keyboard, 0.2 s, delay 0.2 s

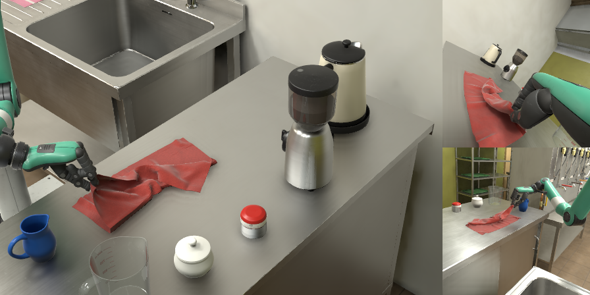R -356 1033 1209, 47 88 3, 88 -47 6, 0, tips 22 46 153, 27 64 155, 9 56 79. Camera 2027, -2 61 79, 100 4 0

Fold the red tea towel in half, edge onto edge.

> a9 f11 w4 q1 l1
